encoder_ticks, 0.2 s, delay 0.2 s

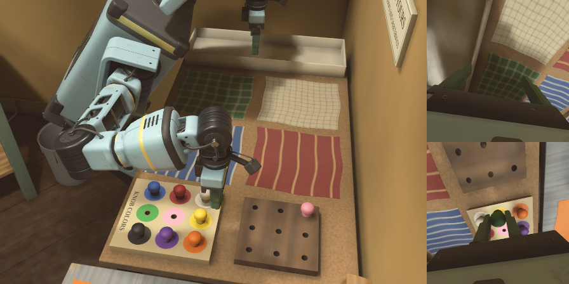R joints 108 106 -55 104 100 -106 9, 326 -603 919, 2 0 -100, -14 -99 0, 31. L joints 148 19 -85 104 113 -97 87, 431 29 961, 0 0 -100, 0 -100 0, 110. Torso joints 262. Base. Camera 346 -1299 1730, -3 74 -67, 100 3 -1
3278,3254,1428,3233,3181,848,2155,31,3728,2263,1086,3226,3336,946,3039,110,262,0,0,2048

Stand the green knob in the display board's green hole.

3260,3459,1389,3369,3266,922,2103,26,3726,2263,1085,3227,3334,948,3039,110,263,0,0,2048
